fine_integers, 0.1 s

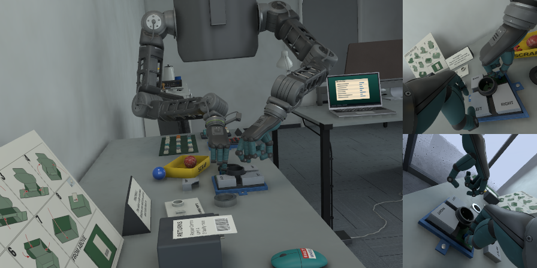R 524 -62 34, 12 -7 -99, 99 0 12, 0, tips 15 42 124, 16 56 125, 6 45 63, -10 43 56. L 608 26 74, 0 0 -100, -35 94 0, 17, tips 17 -25 107, 17 -70 108, 6 -44 74, -10 -40 66. Base. Camera 1637 -165 391, -98 4 -21, 6 100 -8
52380,-6241,3360,21289,21202,575,0,1455,4174,12378,1623,5576,12493,617,4481,6317,-1021,4264,5603,60844,2557,7369,-5516,30927,13,1713,1686,-2453,10675,1689,-6973,10771,617,-4358,7420,-979,-3988,6572,0,0,0

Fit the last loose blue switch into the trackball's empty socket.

52182,-6235,2331,21313,21237,465,0,2137,7903,10204,2436,1861,10098,584,4488,6356,-1025,4265,5682,60817,2634,7373,-5516,30928,22,1780,1680,-2371,10697,1689,-6975,10766,619,-4366,7383,-981,-3987,6581,6,5,3
